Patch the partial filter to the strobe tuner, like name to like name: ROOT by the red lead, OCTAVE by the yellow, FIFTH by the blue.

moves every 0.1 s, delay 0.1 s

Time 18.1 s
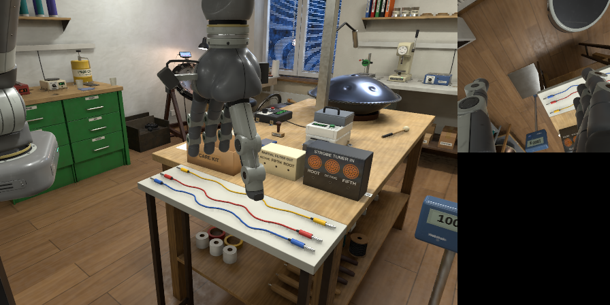C521 R501551367500600500461500592152t500408676i530590678m500590678r470590678e410461398

hold
B500500496
B500500487
B500500473
R499500498 B500500460
B500500449
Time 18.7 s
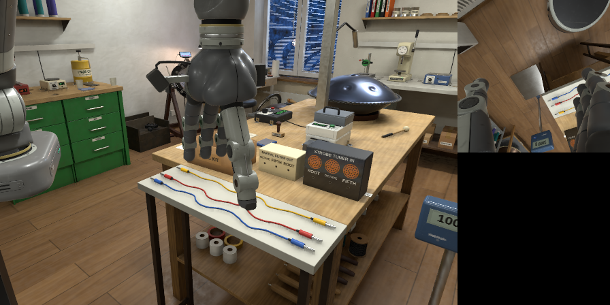C521 R497551356500600500468500595152t500408676i530590678m500590678r470590678e408461394

B500500440
R500500499 B500500433
B500500428
B500500425
B500500426
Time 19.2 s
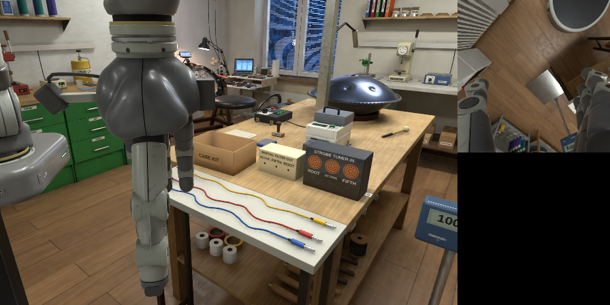C521 R479551324500600500490500599152t500408676i530590678m500590678r470590678e402461383

B500500429
B500500434
B500500441
B500500451
B500500462
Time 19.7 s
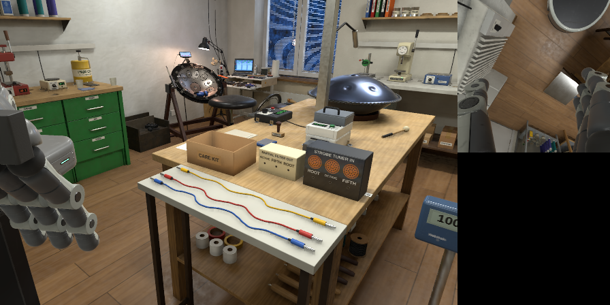C521 R451551296500600500515500599152t500408676i530590678m500590678r470590678e392461372

R501500501 B500500474
R501500502 B500500487
R502500502 B504500501
B514500514
R502500500 B526501525
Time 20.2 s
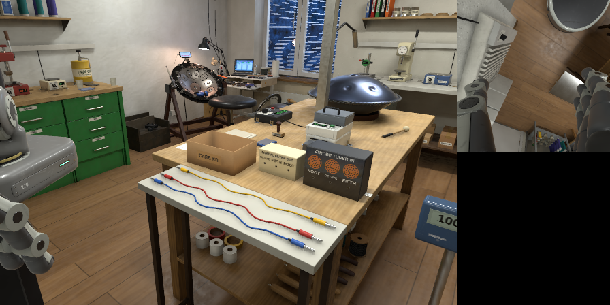C521 R448551291501600500520500598152t500408676i530590678m500590678r470590678e391461369

R504501500 B538501535
B547502543
B555502550
B560503554
R501500501 B563503558
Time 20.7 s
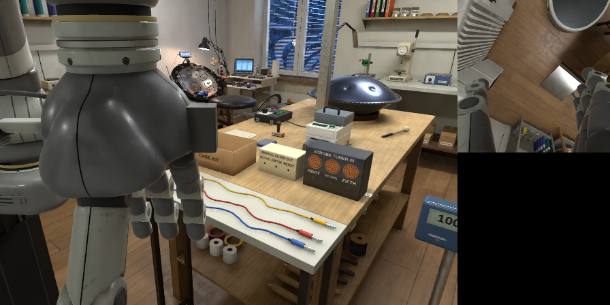C521 R489551303500600500505500600152t500408676i530590678m500590678r470590678e417461371

B563503557
B560503554
B555503551
B548502543
B538502533
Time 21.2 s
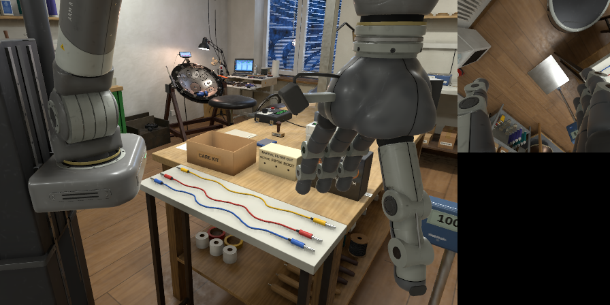C521 R546551333500600500483500599152t500408676i530590678m500590678r470590678e464461384

B527501524
R497499499 B514501512
R497499497
hold
hold
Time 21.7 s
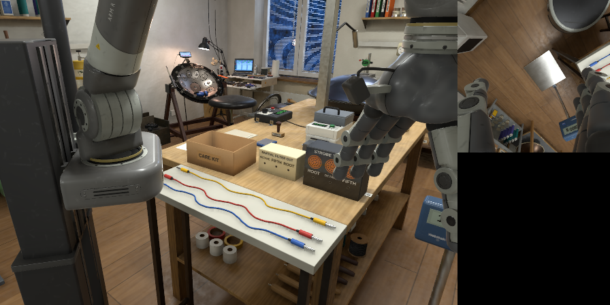C521 R556551340500600500479500598152t500408676i530590678m500590678r470590678e473461388

hold
B500500500
Ri500506497r500506497
Ri500517492r500517492
R500500500i500524487r500524487
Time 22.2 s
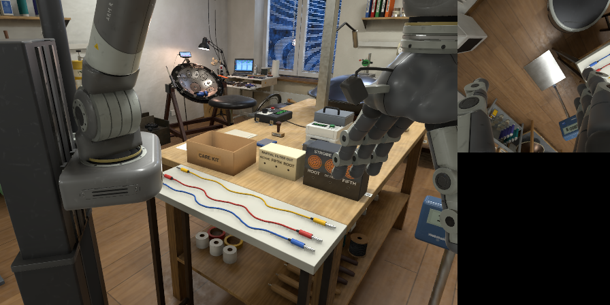C521 R556551340500600500479500598152t500408676i530593677m500590678r470593677e473461388

Ri500526483r500526483
Ri500519486r500519486
hold
hold
hold
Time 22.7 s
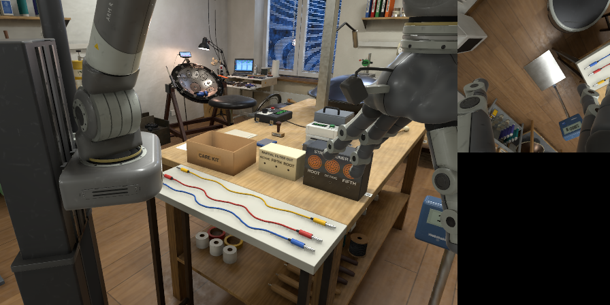C521 R556551340500600500479500598152t500407676i530624657m500590678r470624657e473461388

R500504506500502500500t500504500m500496500
R500509514500505500500t500512500m500488500
R500515525500507500500
R499520533500508500500t500510499m500490499
R499523537500509500500t500508499m500490499
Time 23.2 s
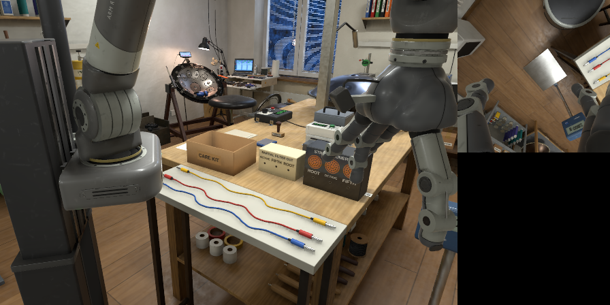C521 R557556348500600500487500599137t500418676i530625657m500578678r470625657e472460390

R500524538500509500500t500507500m500489500
R499524537500509500500t500507500m500488500
R499524537500508500500t500507500m500487500
R499524538500508500500t500507500m500488500
R500524538500509500500t500508500m500488500
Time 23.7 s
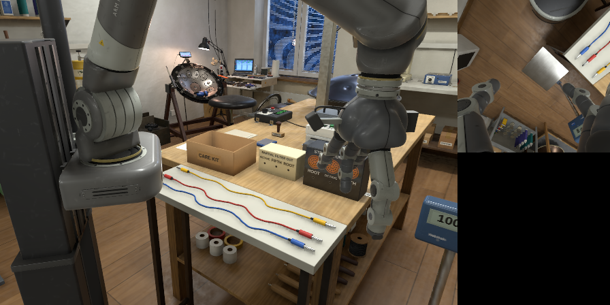C521 R556570368500600499504501600108t500429676i530625657m500560678r470625657e473458397

R500524538501509500500t500508500m500488500
R499524537501508499500t500509500m500488495
R499524537500508499500t500510499m500488489
R499524538500509500500t500510499m500487483
R499524538500509500500t500510500m500489488
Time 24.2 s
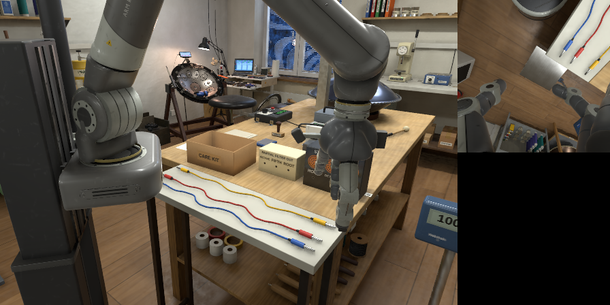C521 R557585391500600500523501597072t500442676i530625657m500538667r470625657e477458404

R499525537501509500500t500510499m500489493
R499524537501509500500t500512492m500490498
R500524536500508499500t500512488
R499525537500508499500t500512484m500495500
R499525537500509500500t500512488m500495500
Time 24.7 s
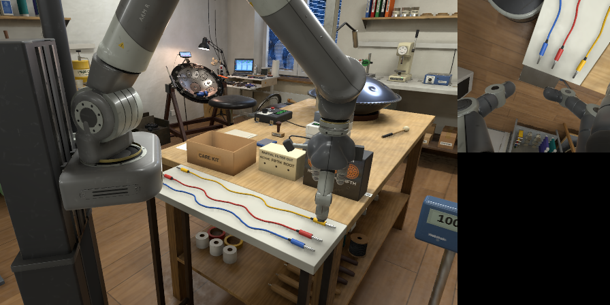C521 R557597409500600500538501593043t500459667i530625657m500525660r470625657e483461408

R499526537501509500500t500509493
R499526536501508499500t500507498
R499527534500508499500t500505501
R499527533500509500500t500505501
R500526525500509500500t500503500m500498499
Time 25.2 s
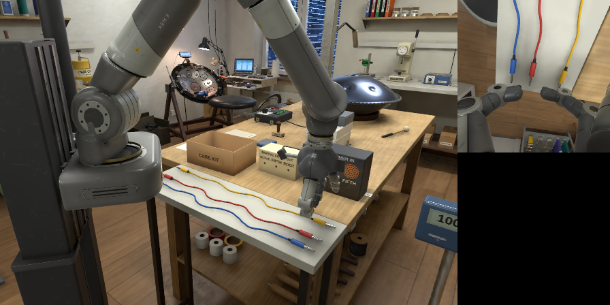C521 R556614431499600500555501584026t500472658i530625657m500521660r470625657e496468419

R500523515500508499500t500505498i500498502m500493497r500498502
R500517506501507499500t500501500i500500499m500499500r500500499
R499512501501505500500t500504499i500498502m500495498r500498502
R500506500500502500500t500502501i500501499m500504502r500501499
Ri500504496r500504496
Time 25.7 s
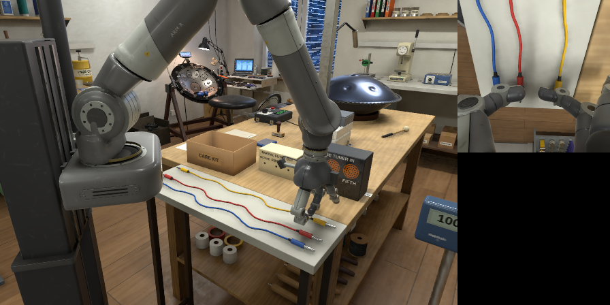C521 R557622435499600500564500577017t500476657i530622660m500516659r470622660e501473423

Rt500501501i500503497r500503497
Rt500501500i500503497r500503497
R499500499i500504496r500504496
R494500498501500499500
R489499497502501498500
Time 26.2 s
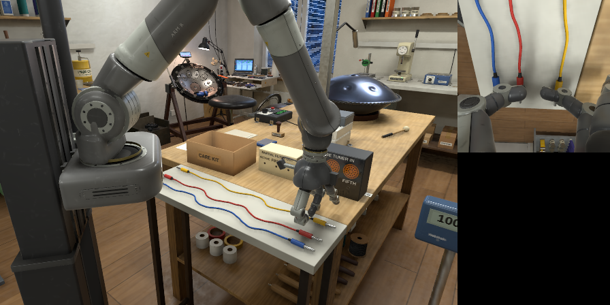C521 R556622435500600500564500577020t500477658i530622660m500521660r470622660e500472422

R487499496502501498500
R487499496502501498500
R488500496502501499500
R489500497502501499500
R494500498
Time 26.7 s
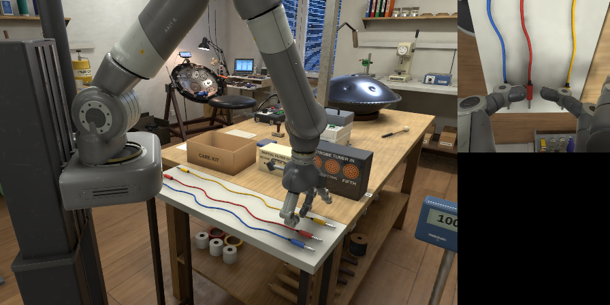C521 R549622433503600504565495576020t500477658i530622660m500521660r470622660e497469420

hold
R500500500
hold
R500500499
R504504497499499501500
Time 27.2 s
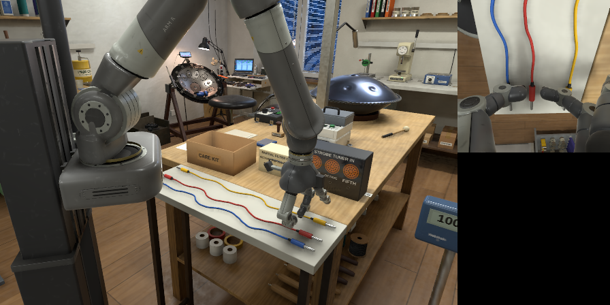C521 R548622433504600504565494576020t500477658i530622660m500521660r470622660e496468419

R508508494497499502500
R509512494497498503500
R507513495497498502500
R503512497
R501511499
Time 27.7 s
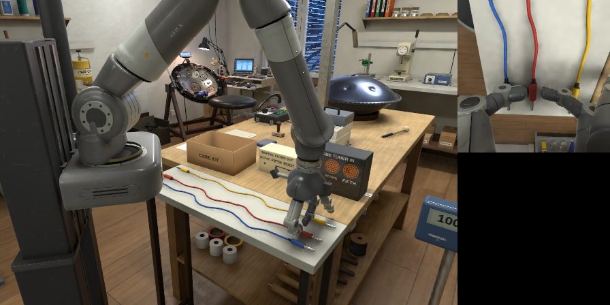C521 R552628430500600500563500577020t500477658i530622660m500521660r470622660e502474420

R500510500500500500500
R499509500
R499508500
R499510500
Rt500499502
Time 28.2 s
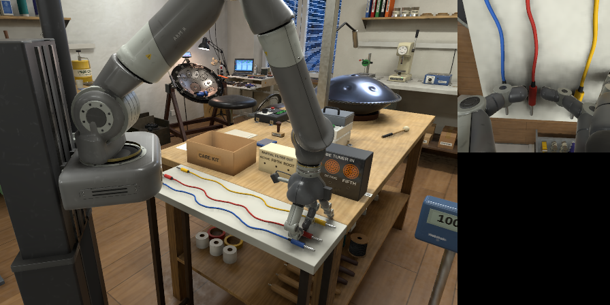C521 R552630430499600499563502577019t500478656i530622660m500521660r470622660e504476422

hold
Rt500498503
R499509499
Rt500498503
Rt500498503
hold
R499510499
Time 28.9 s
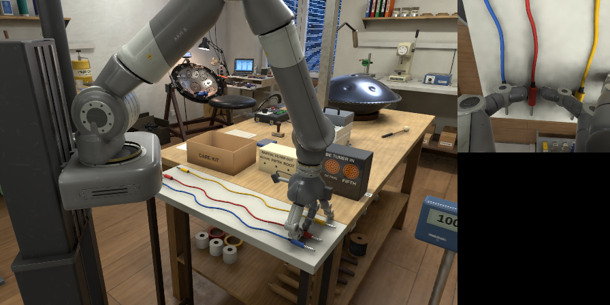C521 R552630430498600497563503577020t500477657i530622660m500521660r470622660e505476423

R499512499t500498504
hold
hold
hold
R498513499
R498515499t500499502
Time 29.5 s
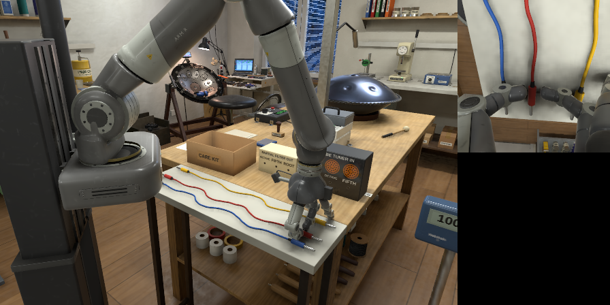C521 R552630430498600496564504577020t500477658i530622660m500521660r470622660e505476424

hold
hold
hold
R498516498i500505495
R498517499i500506495
hold
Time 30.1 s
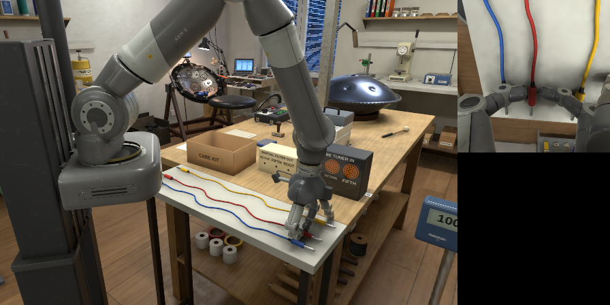C521 R552631430498600496564505577020t500477658i530622659m500521660r470622660e505477424

R498517499i500502498r500505495
Ri500499501
Rr500506495
hold
Rr500502498
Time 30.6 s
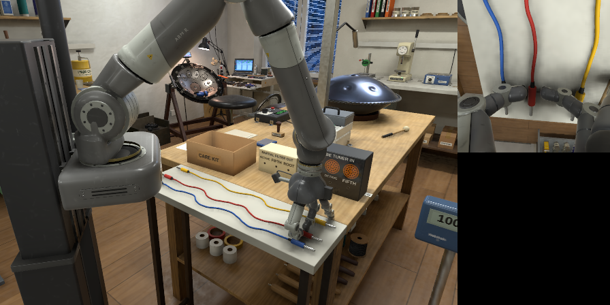C521 R552631430497600495564505577020t500477658i530625657m500521660r470626656e505477425

R498515499r500499501
R499507500504500498500
R500500501503501499500t500500503
R501498502t500500502
R502499503
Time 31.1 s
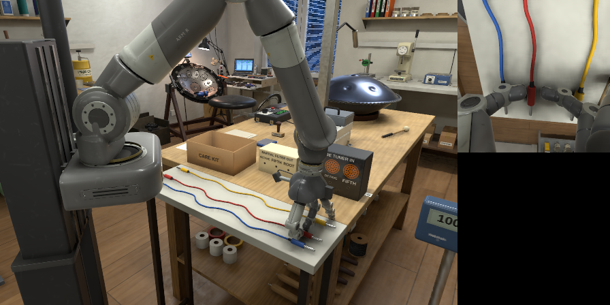C521 R552630431497600496564505577021t500476660i530625657m500521660r470625657e505476424

R503500503503500498500t500501498
R503502504503500498500
R503503504503500498500
R502503503503500498500t500500499
R502504503503500497500
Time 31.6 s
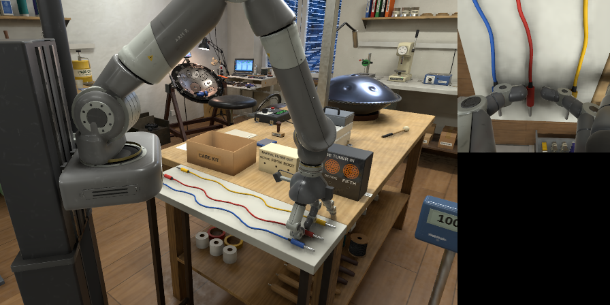C521 R554631433500600500564500577020t500478658i530625657m500521660r470625657e505477422

R502504502503500497500
R501503501
R501503501
hold
R501503501
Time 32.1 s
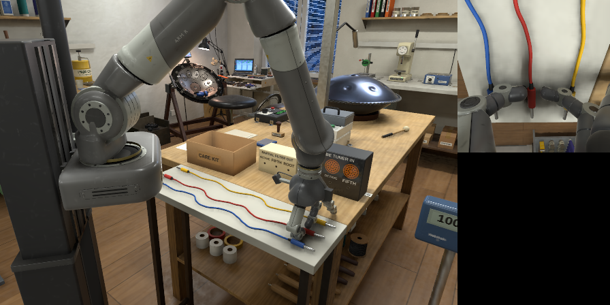C521 R555632433503600503564496577019t500478657i530625657m500521660r470625657e505477420

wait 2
R500501501t500499502
R499500501t500503502m500495500
Rt500504501
Rt500504500m500495499
Rt500504500m500495500
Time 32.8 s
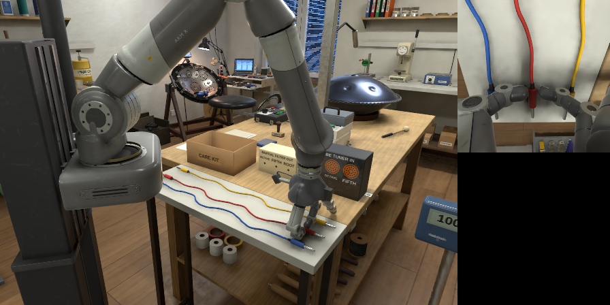C521 R554632433503600503564496577013t500480658i530625657m500517660r470625657e505477420

Rt500503500m500495500
Rt500499500m500499500
Rt500504497i500498502m500490494r500498502
Rt500511493i500495505m500480487r500494505
R500500500t500516490i500492507m500474482r500492507
